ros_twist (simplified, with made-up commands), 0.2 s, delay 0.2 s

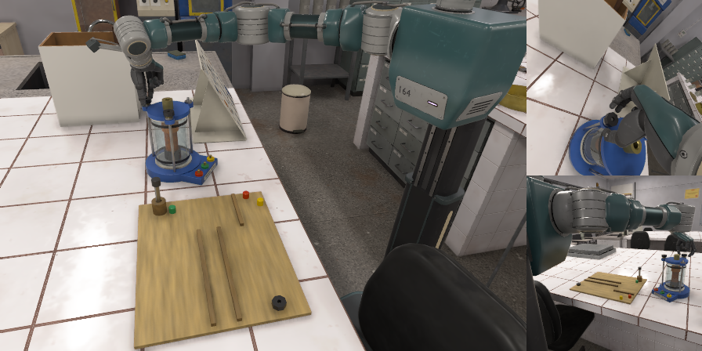R 564 -541 223, 0 0 -100, -43 -90 0, 42, tips 15 18 124, 23 75 126, 6 75 126, -10 41 65, -22 39 59. Base. Camera 785 510 644, -43 -72 -55, -87 49 4

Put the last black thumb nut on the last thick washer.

twist: {linear: {x: -0.010, y: 0.088, z: 0.133}, angular: {x: 0.00, y: 0.00, z: 0.48}}
gripper: {position: 0.041}
thumb: {thumb_x: 0.000, thumb_y: 0.000, thumb_z: 0.000}
index: {index_x: 0.000, index_y: 0.000, index_z: 0.000}
middle: {middle_x: 0.000, middle_y: 0.000, middle_z: 0.000}
ring: {ring_x: 0.000, ring_y: 0.000, ring_z: 0.000}
little: {little_x: 0.000, little_y: 0.000, little_z: 0.000}
cmd_vel: {linear: {x: 0.000, y: 0.000}, angular: {z: 0.00}}
